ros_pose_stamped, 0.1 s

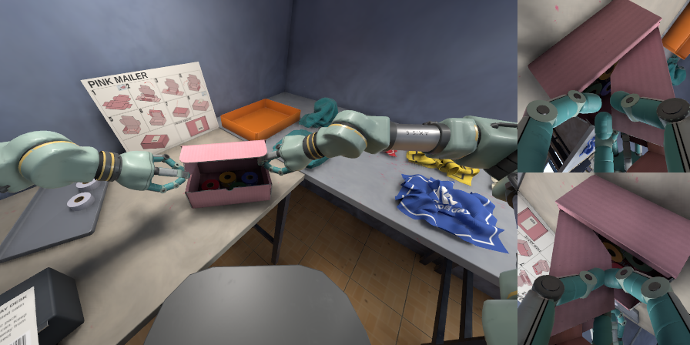R 511 -34 967, 44 64 -64, -90 31 -31, 3, tips 0 -6 145, 5 4 145, -14 7 149. L 466 204 961, 51 -58 -64, 86 35 37, 11, tips 0 16 145, 10 -6 144, -12 -7 144. Base. Camera 109 -1 1291, 74 -2 -67, -2 -100 0
right_pose: {position: {x: 0.5114, y: -0.0337, z: 0.9672}, orientation: {x: -0.577, y: 0.696, z: 0.115, w: 0.411}}
right_gripper: {position: 0.0027}
right_thumb: {thumb_x: 0.0000, thumb_y: -0.0062, thumb_z: 0.1451}
right_index: {index_x: 0.0047, index_y: 0.0041, index_z: 0.1454}
right_middle: {middle_x: -0.0142, middle_y: 0.0065, middle_z: 0.1491}
left_pose: {position: {x: 0.4662, y: 0.2042, z: 0.9611}, orientation: {x: 0.565, y: 0.708, z: -0.073, w: 0.418}}
left_gripper: {position: 0.0115}
left_thumb: {thumb_x: 0.0000, thumb_y: 0.0161, thumb_z: 0.1450}
left_index: {index_x: 0.0100, index_y: -0.0057, index_z: 0.1437}
left_middle: {middle_x: -0.0117, middle_y: -0.0069, middle_z: 0.1439}
base: {forward: 0.0000, left: 0.0000, turn_left: 0.000}

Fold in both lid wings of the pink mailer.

right_pose: {position: {x: 0.5112, y: -0.0326, z: 0.9661}, orientation: {x: -0.579, y: 0.694, z: 0.117, w: 0.411}}
right_gripper: {position: 0.0000}
right_thumb: {thumb_x: 0.0000, thumb_y: 0.0001, thumb_z: 0.1423}
right_index: {index_x: -0.0034, index_y: -0.0019, index_z: 0.1395}
right_middle: {middle_x: 0.0028, middle_y: -0.0014, middle_z: 0.1399}
left_pose: {position: {x: 0.4556, y: 0.2344, z: 0.9783}, orientation: {x: 0.569, y: 0.714, z: -0.072, w: 0.402}}
left_gripper: {position: 0.0172}
left_thumb: {thumb_x: 0.0000, thumb_y: 0.0201, thumb_z: 0.1460}
left_index: {index_x: 0.0160, index_y: -0.0087, index_z: 0.1457}
left_middle: {middle_x: -0.0157, middle_y: -0.0089, middle_z: 0.1459}
base: {forward: 0.0000, left: -0.0001, turn_left: 0.000}
